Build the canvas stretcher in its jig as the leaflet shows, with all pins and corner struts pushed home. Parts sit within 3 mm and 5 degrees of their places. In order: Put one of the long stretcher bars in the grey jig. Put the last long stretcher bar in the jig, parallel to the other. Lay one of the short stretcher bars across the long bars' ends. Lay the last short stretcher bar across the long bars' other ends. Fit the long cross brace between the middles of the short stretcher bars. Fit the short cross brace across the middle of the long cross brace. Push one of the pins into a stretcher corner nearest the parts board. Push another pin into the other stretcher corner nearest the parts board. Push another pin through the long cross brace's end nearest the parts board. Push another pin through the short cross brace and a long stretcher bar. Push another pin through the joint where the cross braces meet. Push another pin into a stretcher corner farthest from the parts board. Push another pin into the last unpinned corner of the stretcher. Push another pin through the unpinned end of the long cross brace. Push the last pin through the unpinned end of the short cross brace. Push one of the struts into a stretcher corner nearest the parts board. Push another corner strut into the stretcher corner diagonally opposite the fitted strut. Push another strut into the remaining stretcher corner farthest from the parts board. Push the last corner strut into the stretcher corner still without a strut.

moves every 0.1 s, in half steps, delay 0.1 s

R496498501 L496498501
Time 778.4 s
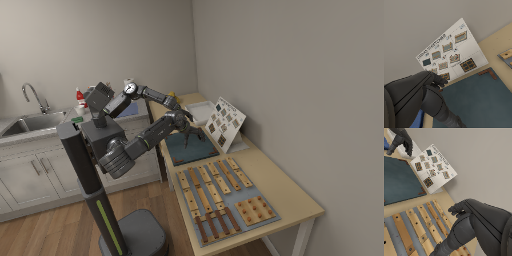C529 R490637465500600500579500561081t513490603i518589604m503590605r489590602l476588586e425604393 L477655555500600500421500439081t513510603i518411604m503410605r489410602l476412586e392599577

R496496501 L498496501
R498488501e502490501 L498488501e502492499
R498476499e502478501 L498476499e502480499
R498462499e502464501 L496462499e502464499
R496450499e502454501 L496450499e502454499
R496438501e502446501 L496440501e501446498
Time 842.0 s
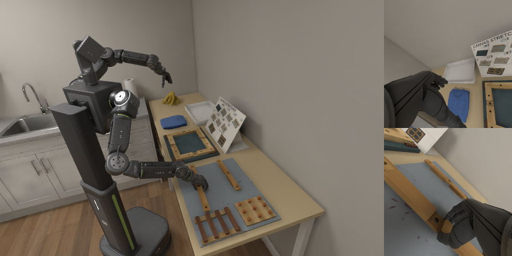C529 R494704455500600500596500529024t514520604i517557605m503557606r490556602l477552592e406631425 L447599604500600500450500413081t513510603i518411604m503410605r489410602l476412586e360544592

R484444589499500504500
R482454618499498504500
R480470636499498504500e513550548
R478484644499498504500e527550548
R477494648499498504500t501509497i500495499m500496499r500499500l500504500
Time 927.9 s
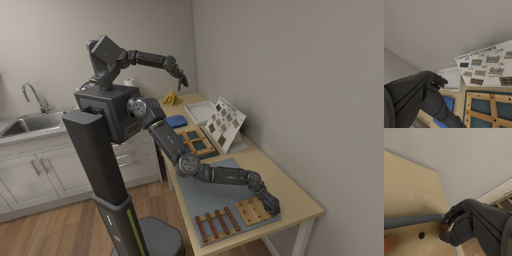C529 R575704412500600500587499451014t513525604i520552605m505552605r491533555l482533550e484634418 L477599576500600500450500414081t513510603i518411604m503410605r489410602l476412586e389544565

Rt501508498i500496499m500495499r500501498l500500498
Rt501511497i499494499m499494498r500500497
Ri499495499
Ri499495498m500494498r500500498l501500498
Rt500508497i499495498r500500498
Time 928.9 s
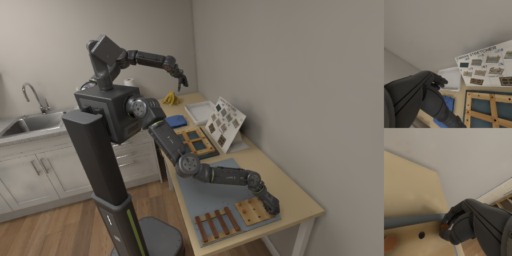C529 R575704413500600500587499451010t513527604i520549605m505550605r492534550l482533545e484634418 L477599576500600500450500413081t513510603i518411604m503410605r489410602l476412586e389544565

Rt500502499r500501501l500500501
Rm500499500r500500502
Rt500502500i501500500r500500502l500499502
Rt500505499i500499500m500498499r500500502
R496492499t501508498i500497499m499496498r500501500l501500500
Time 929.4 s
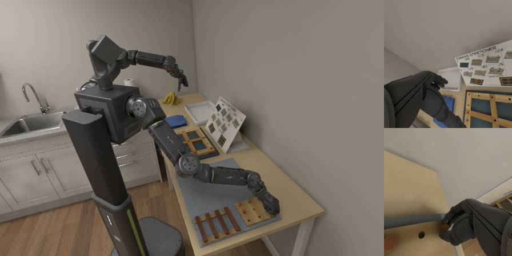C529 R575705412500600500587499451011t513526604i520550605m506550606r492534551l482533546e484634418 L477599576500600500450500413081t513510603i518411604m503410605r489410602l476412586e389544565

R497486497t500506498i499498499m500497498r500501498l501501499
R496474499t500504499m500498499
R495462503502498501500t500502499i500499500r500500499
R487448517502494501500t500505499i500498500m500497499
R473438540500486500500t501508498i499496499m500495498r500500499l500500499
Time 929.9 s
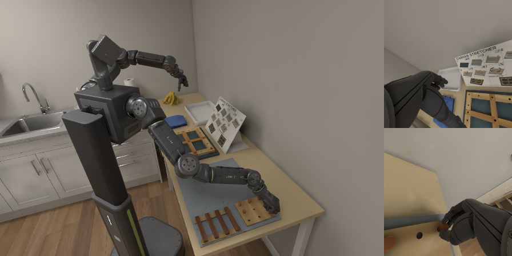C529 R575702412500600500587499451010t513527604i520550605m505550605r492535550l482534546e483633416 L477599576500600500450500413081t513510603i518411604m503410605r489410602l476412586e389544565

R454438570500478500500t501509498i499496499r500501498l500500498
R438446596500468500500t500506498i499497499m499496498e453498461
R426460614500462500500t500504499i500498499m499497499r500500499e453500467
R421476625502458501500t500503499i500499499m500498499r500499501l500500501e459504477
R418490628502458501500t500502500i500499500r500499502e466508488
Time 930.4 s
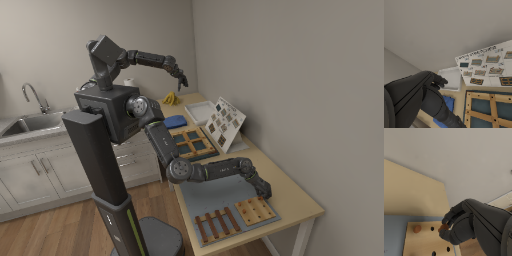C529 R567691426501600499594499465010t513527604i520549605m505550605r492536548l482534544e474633408 L477599576500600500450500413081t513510603i518411604m503410605r489410602l476412586e389544565

R417496630501458502500t500503499l500500502
R417498630501458502500t500506498i499498499m500497499
R417498632501458502500t500505498i500498499m500498499
R417500632502456501500t500503500i500499500
R417500632502456501500t501507499i500497500m499496499e500512513
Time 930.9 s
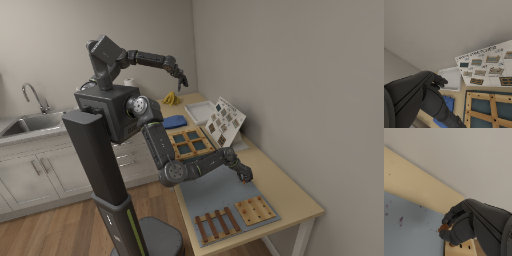C529 R551689452500600499600499493010t513527604i520549605m506550605r492535550l482534546e468635407 L477599576500600500450500413081t513510603i518411604m503410605r489410602l476412586e389544565

R417500630502456501500t501511497i499495499m499494498r500501499l500500498e508512515
R417498630502456501500t501508497i499496498m500495498r500500498e515512521
R417498630502458501500t500505499i499498499m500497499r500501498e516516530
R417498630502458501500t500503499m500498499e520520537
R417498632502456501500t500503500i500499500r500500501l501500501
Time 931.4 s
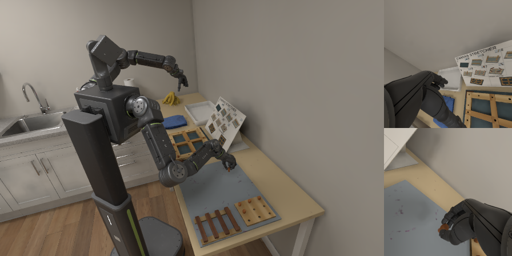C529 R535689478501600499597499522009t513527604i520549605m505550605r492535549l482534544e469638411 L477599576500600500450500413081t513510603i518411604m503410605r489410602l476412586e389544565

R417498632501456502500t500502500m500499500r500499502l501500502
R417498632501456502500i500499500r500499503
R417498630502456501500t500502500l500499502
R417498630502456501500t500501499i499500500r500499502
R417498630502456501500m500499499l500500502
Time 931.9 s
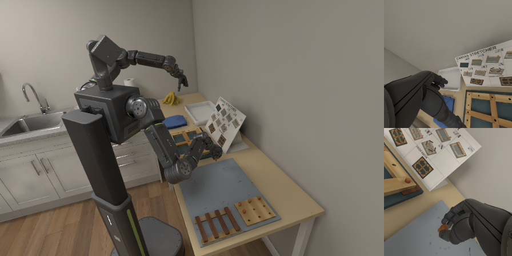C529 R519690504500600499587500550011t513526605i520549605m505550606r492535551l482534546e473643421 L477599576500600500450500413081t513510603i518411604m503410605r489410602l476412586e389544565

R417498630502458501500r500500502
R417498630502458501500l500500501
R417498632502458501500t500502500i501499500
R419496632502456501500t500506499i500498499m500498499
R419496632502456501500t501507498r500500498l500500498
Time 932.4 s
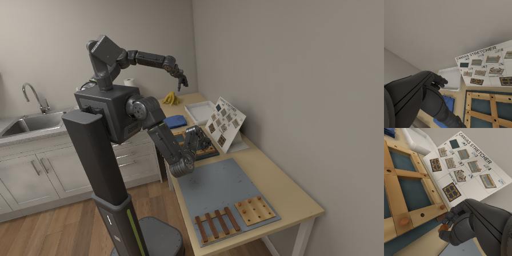C529 R503690530500600500569500573012t513526604i519550606m505550605r492534553l482533548e475650438 L477599576500600500450500413081t513510603i518411604m503410605r489410602l476412586e389544565

R419496632502456501500t500505499
R417498630500456500500t500503499
R417500630500456500500m500497499
R422504621500460500500
R430508609502464501500t500505499
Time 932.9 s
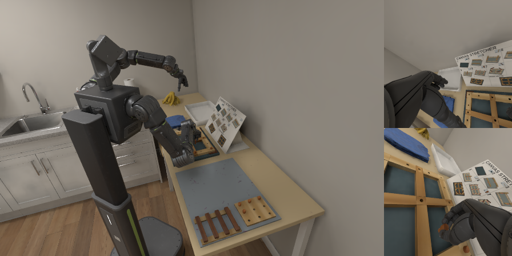C529 R488690556500600499544501590011t513527604i520550605m505550605r492534552l482533546e475652460 L477599576500600500450500413081t513510603i518411604m503410605r489410602l476412586e389544565

R445512586502472499500t500507498i500497499m500497499r499500499
R461514561502480499500r499501498l500501499
R477512537502488499500t500506499
R486506519t500505499
R494502507502496501500t500504499
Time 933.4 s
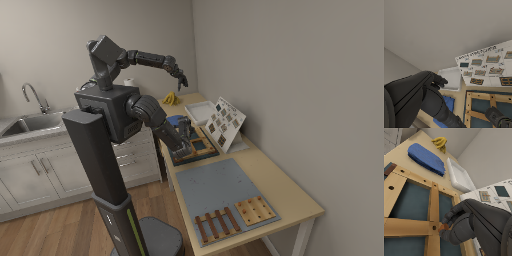C529 R478693573501600499527500596010t513527604i520549605m505550605r491535550l482534546e473651475 L477599576500600500450500413081t513510603i518411604m503410605r489410602l476412586e389544565

Rt500503499i500498500m500498499
Ri500499500r500499501l501499501
R498498499t500502500m500498500r500499502
R498500499m500499500l501499502
R496506501501500502500t500502500i499500500r500500502
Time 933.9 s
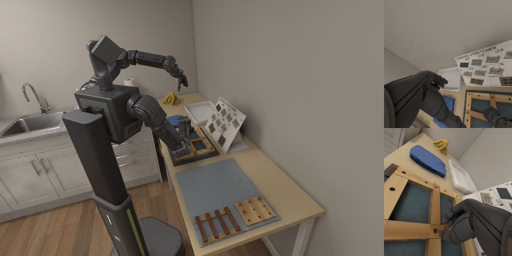C529 R477693574500600500525500597011t512526604i520549605m505550605r491534551l482533546e473651476 L477599576500600500450500413081t513510603i518411604m503410605r489410602l476412586e389544565

R496514501503500503500
R496518501t501502499r500500502l500500501
R496516501l500500501
R496512499502500501500
R498510499t500501500
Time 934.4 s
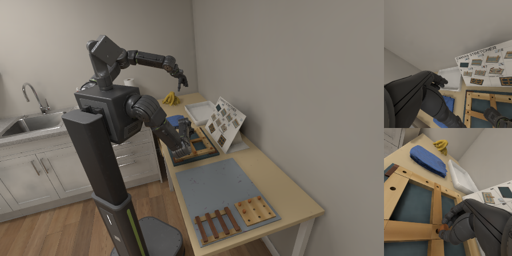C529 R477696575499600501525499597011t513526605i519550605m505550605r491534554l482533548e472651476 L477599576500600500450500413081t513510603i518411604m503410605r489410602l476412586e389544565

R498510499
R498508499
hold
R499502498l500500501
hold
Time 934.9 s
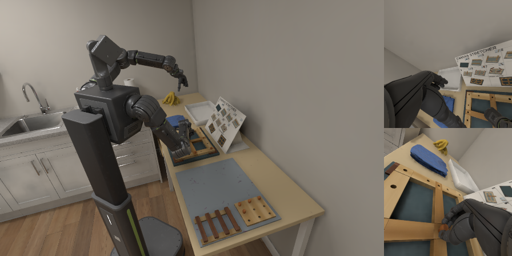C529 R476698575499600502525498597012t513525605i519550605m505550605r491534554l482533548e471652476 L477599576500600500450500413081t513510603i518411604m503410605r489410602l476412586e389544565

hold
R498498499
hold
R498502499t500507498i500498499m500498499
R498508499t500511497i500496499m500496498r500500498l501500498
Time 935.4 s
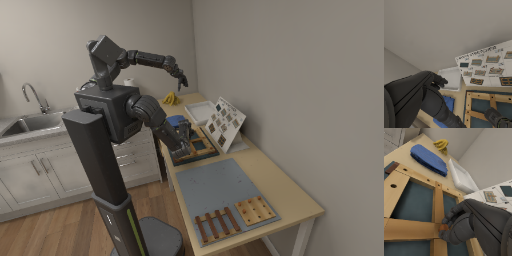C529 R476698575499600502525498597012t513526605i519550605m505550605r491534554l482533549e471652476 L477599576500600500450500413081t513510603i518411604m503410605r489410602l476412586e389544565

R498512499t500513496i499494498m499494497
R498516499r500500498
R499514498r500500498l501500498
Rr500500498
Rm500494498r500500498l500500498
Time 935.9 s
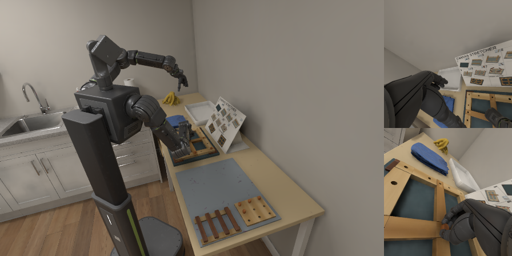C529 R477701575499600502525498597009t512528604i519549605m505550605r492534551l483533547e471652476 L477599576500600500450500413081t513510603i518411604m503410605r489410602l476412586e389544565

hold
Rr500501498l500500498
hold
hold
Rr500501498l500501499
R498500499
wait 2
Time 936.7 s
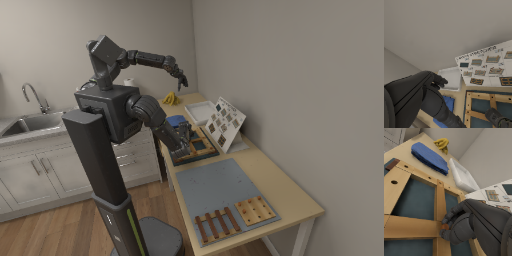C529 R477701575499600502525498597009t512528604i519549605m505550605r492536547l482534543e471652476 L477599576500600500450500413081t513510603i518411604m503410605r489410602l476412586e389544565

R501500498t501508498i500496499m500495498l500501500
Rt500503499i500499499m500498499
R503498497t500499500i500501500m500501500l500499500
Rt500499500i499501500l500499500
R501490498t500498500i500502500m500502500
R499482498t500498500i500502500m500503500
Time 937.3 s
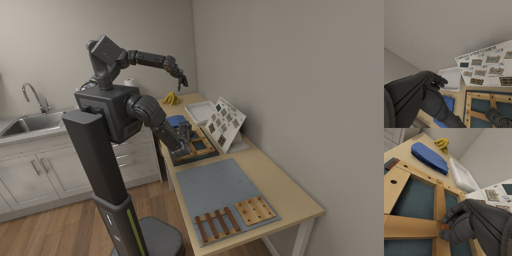C529 R477701574499600502525498597012t513526604i520550605m505551605r492536547l482534543e471652476 L476599576500600500450500413081t513510603i518411604m503410605r489410602l476412586e389544565

R500470494500502500500t500494500i500507500m500506500r500500501l501500501
R502462486500504500500t500490500i500511500m500511500r500498503l501500503e515496490
R513460462498512499500t500492500i500510500r500499505l500501504
R524464434498522499500r500499503l500499504
R539476403498530499500l500499503
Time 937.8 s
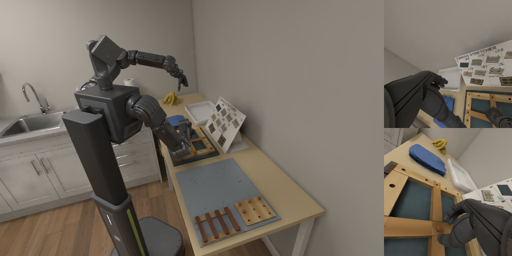C529 R478696572499600502527498596031t513517604i520561605m505561605r492534550l482534546e473652474 L477599576500600500450500414081t513510603i518411604m503410605r489410602l476412586e389544565

R546486380500538500500r500500502l501499502
R552494367500542500500
R553498364498544499500m501500500l500500501
R555500364498544499500r500500502l500500501
R555500364498544499500
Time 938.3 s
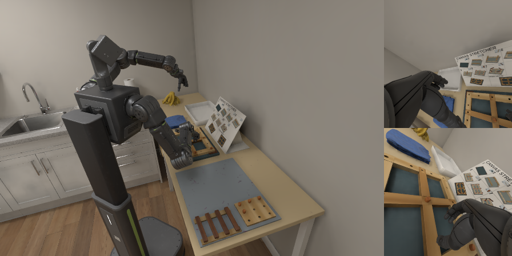C529 R487692550499600502550499586035t513516604i520563605m505563605r492534553l482533549e474653453 L477599576500600500450500414081t513510603i518411604m503410605r489410602l476412586e389544565

R553500364498544499500
R554500362498544499500r500500501
R554500362498544499500
R554500362498544499500
R553500364498544499500
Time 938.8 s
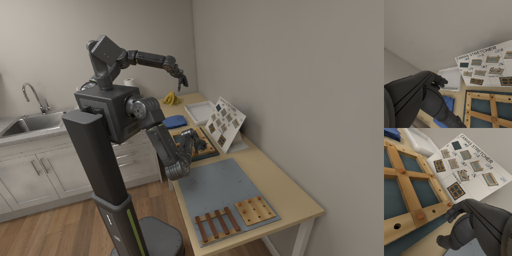C529 R498692523499600502574499568035t513516604i520563605m506563605r492534555l482533550e470649431 L477599576500600500450500413081t513510603i518411604m503410605r489410602l476412586e389544565

R553500364496544499500e473462415
R555500364496544499500
R556500362496544499500
R554500362498544499500
R554500362498544499500
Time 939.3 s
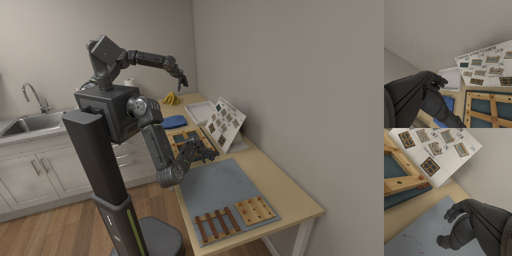C529 R510692496499600502590500543035t513516604i520563605m506563605r492534555l482533550e464642413 L477599576500600500450500413081t513510603i518411604m503410605r489410602l476412586e389544565

R554500362498546499500
R554500360498546499500e464466454
R554500360498546499500e468468461
R554500360496544499500e470470466
R554500362496544499500e474476474
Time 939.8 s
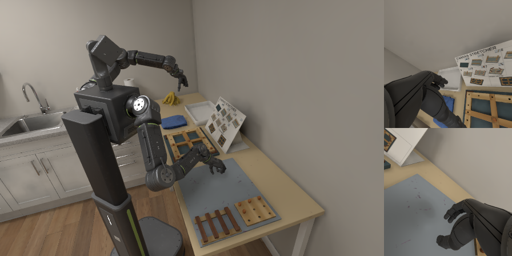C529 R521692469499600502599501513035t513516604i520563605m506563605r492534555l482533550e456634402 L477599576500600500450500413081t513510603i518411604m503410605r489410602l476412586e389544565

R554500362497544497500e477480479
R552500361498546499500e484482483
R554500360498546499500e489486486
R554498360498544499500e497488491
R554498360499544498500e504490493
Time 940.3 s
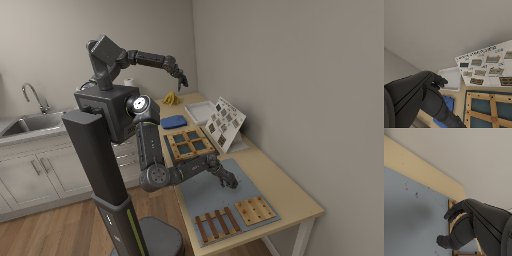C529 R532693441499600501599501483035t513516604i520563605m506563605r492534555l482533550e452630397 L477599576500600500450500414081t513510603i518411604m503410605r489410602l476412586e389544565

R552498361499544498500
R552500361498546499500
R553504364498544499500
R552512367498544499500
R545518378498540499500
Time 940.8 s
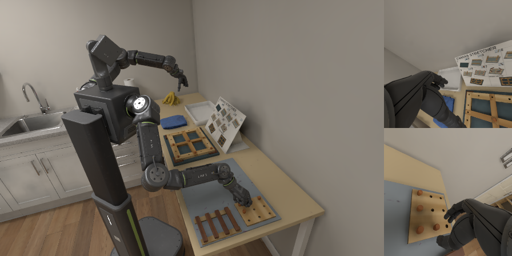C529 R543693414499600501589501454035t513516604i520563605m506563605r492534555l482533550e455628397 L477599576500600500450500413081t513510603i518411604m503410605r489410602l476412586e389544565

R537520396499534498500e540504514
R525520424498524499500
R515516448499516498500
R507510471
hold
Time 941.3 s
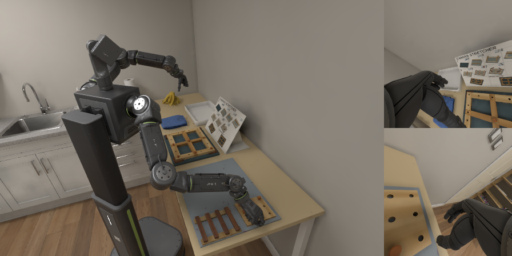C529 R551697395500600501577501437035t513516604i520563605m506563605r492534555l482533550e461629399 L477599576500600500450500414081t513510603i518411604m503410605r489410602l476412586e389544565

R500500494498502499500
R499500498
hold
hold
B502503500
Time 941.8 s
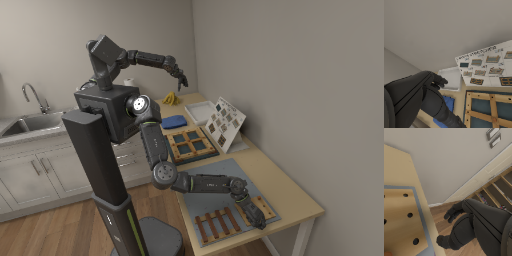C529 R552698393500600500576500435035t513516604i520563605m506563605r492534555l482533550e462629399 L477599576500600500450500413081t513510603i518411604m503410605r489410602l476412586e389544565

B510513500
B519526500
B527537500
B531543500
B531542500
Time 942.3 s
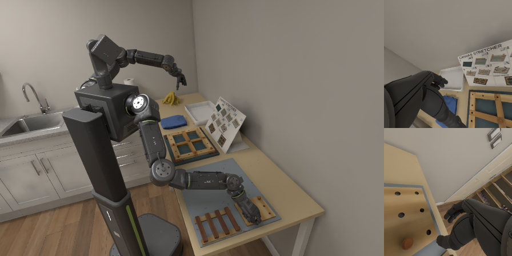C529 R548698402500600501576500435035t513516604i520563605m506563605r492534555l482533550e457629409 L472599585500600500450500413081t513510603i518411604m503410605r489410602l476412586e384544576

B526535500
B517523500
hold
hold
hold
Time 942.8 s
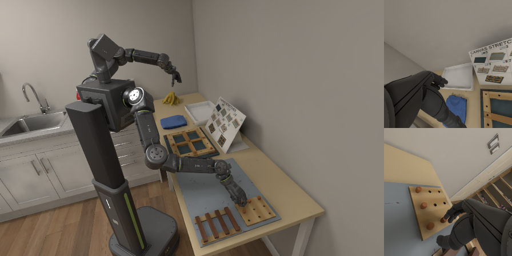C529 R539697422500600499576499435035t513516604i520563605m506563605r492534555l482533550e450629427 L464600606500600499450499414081t513510603i518411604m503410605r489410602l476412586e377543592

hold
hold
hold
hold
hold
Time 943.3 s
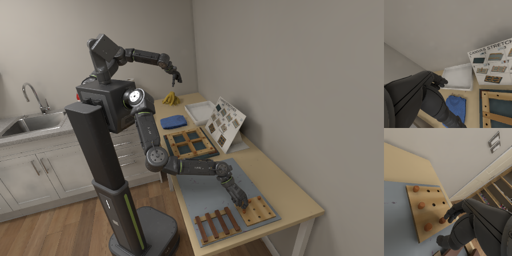C529 R540697420500600500576500435035t513516604i520563605m506563605r492534555l482533550e450629426 L465599604500600500450500413081t513510603i518411604m503410605r489410602l476412586e377544592

hold
hold
hold
hold
R498496506
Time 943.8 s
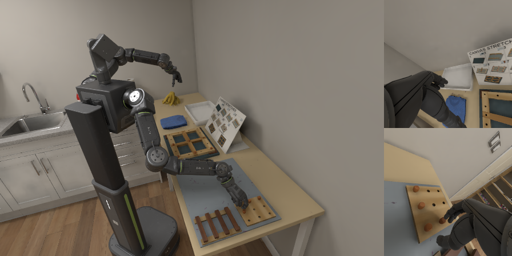C529 R540698420500600500576500435035t513516604i520563605m506563605r492534555l482533550e450629426 L465599603500600500450500414081t513510603i518411604m503410605r489410602l476412586e377544592

R503496511500498500500
R508496521500496500500
R510494530500494500500
R509494532
R507494527501496498500
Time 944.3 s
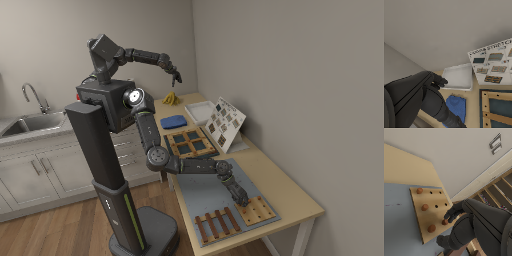C529 R541697423500600500577500436035t513516604i520563605m506563605r492534555l482533550e451629427 L465599603500600500450500414081t513510603i518411604m503410605r489410602l476412586e377544592

hold
hold
hold
R498498499500500500500 L497498497
hold
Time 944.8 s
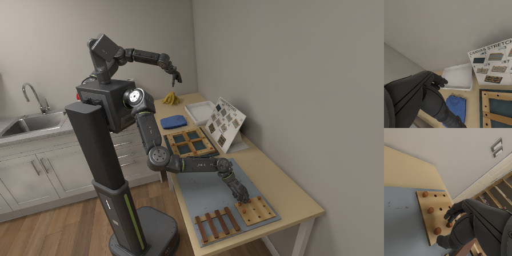C529 R542697426501600500578500438035t513516604i520563605m506563605r492534555l482533550e452630428 L465599603500600500450500414081t513510603i518411604m503410605r489410602l476412586e377544592

hold
R497518497t500505500i500495500m500494500
R497536497t500511500i500489500m500488500
R495544496t500507500i500493500m500494500
R496538499t500505499i500498499m499498499r500500499
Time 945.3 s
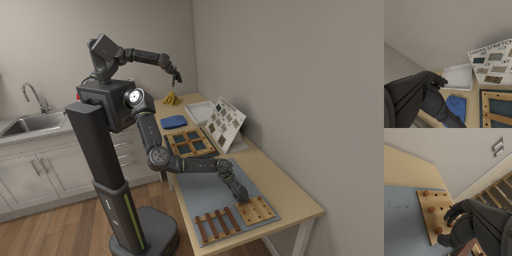C529 R542699426500600500578500438025t513520604i520558605m506557606r492534555l482533550e452631429 L465599603500600500450500414081t513510603i518411604m503410605r489410602l476412586e377544592

R496524499t500499500i500498500m500497500r500499500
R498512499t500502500i500496500m500496500
Ri500497500r500500501
Rt500501500i500499500
Rt500505499i500498500m500497499r500501499
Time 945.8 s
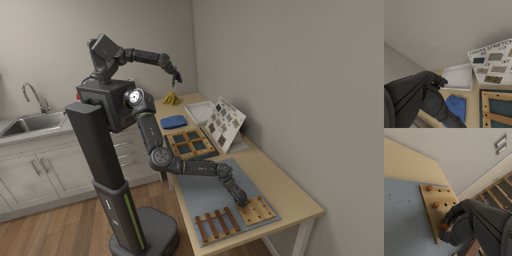C529 R542705426500600500578500438014t513525604i520552605m505551605r492533555l482533550e453633431 L465599603500600500450500414081t513510603i518411604m503410605r489410602l476412586e377544592

Rt500499500i500501500m500499500r499500500
Rt500504499i500498499m500498499r500500499
Rt501508498i499496499m500496498r500500498l500500498
Rt501511497i499495499m499495498l501500498
Rr500500498l501500498
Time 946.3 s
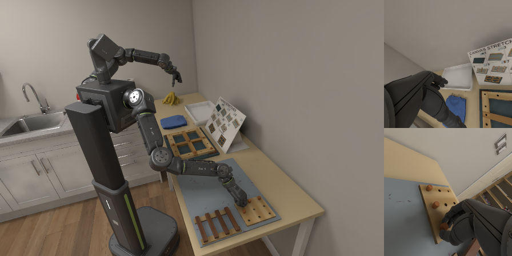C529 R542705426500600500578500438011t513527604i520551605m506550605r492534554l482533549e453633431 L465599603500600500450500414081t513510603i518411604m503410605r489410602l476412586e377544592

Ri499495498m500495498r500500498l501501498
Ri499494498r500500498
Rr500500498l500500498
Rr500500498l500500498
hold
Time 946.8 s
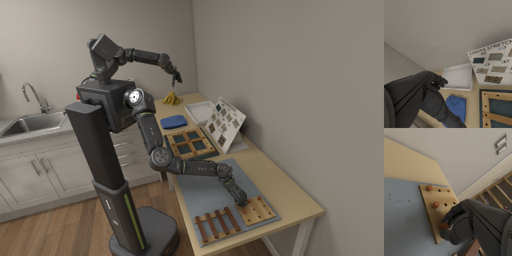C529 R542705426500600500578500438009t513528604i519551605m505549604r492534551l483533546e453633431 L465599603500600500450500414081t513510603i518411604m503410605r489410602l476412586e377544592

Rt500510497r500500498l500500498
hold
hold
R496490501r500501499l500501499
R496480501
